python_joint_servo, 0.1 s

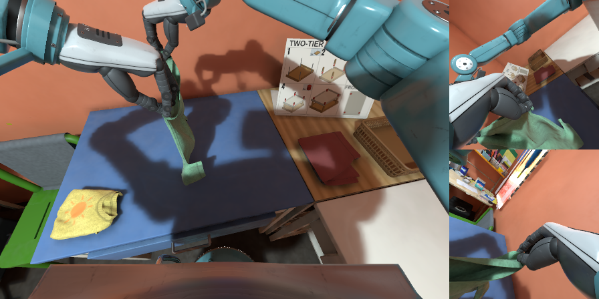R joints 107 3 -81 64 99 -47 -7, 577 151 1121, 12 29 -95, 37 87 31, 0, tips 14 44 122, 22 52 125, 4 52 124. L joints 88 54 -47 133 97 -74 15, 377 109 1121, 7 -15 -99, -41 90 -17, 0, tips 13 -47 122, 22 -50 125, 6 -51 124. Torso joints 271. Base. Head 0 55. Camera 155 0 1315, 57 0 -82, 0 -100 0
right.servo_j([1.865, 0.055, -1.413, 1.118, 1.725, -0.820, -0.121])
right.gripper.move(0.000)
right.move_thumb(0.014, 0.044, 0.122)
right.move_index(0.022, 0.052, 0.125)
right.move_middle(0.004, 0.052, 0.124)
left.servo_j([1.542, 0.935, -0.825, 2.313, 1.698, -1.288, 0.257])
left.gripper.move(0.000)
left.move_thumb(0.013, -0.047, 0.122)
left.move_index(0.022, -0.050, 0.125)
left.move_middle(0.006, -0.051, 0.124)
torso.move(0.271)
base.move(0.000, 0.000, 0.000)
head.move(-0.001, 0.959)

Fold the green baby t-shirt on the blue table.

right.servo_j([1.927, -0.032, -1.390, 1.024, 1.752, -0.836, -0.109])
right.move_thumb(0.020, 0.072, 0.107)
right.move_index(0.019, 0.031, 0.114)
right.move_middle(0.005, 0.042, 0.119)
left.servo_j([1.558, 0.994, -0.718, 2.223, 1.917, -1.337, 0.058])
left.move_thumb(0.019, -0.072, 0.108)
left.move_index(0.019, -0.030, 0.114)
left.move_middle(0.005, -0.042, 0.119)
head.move(-0.002, 0.958)
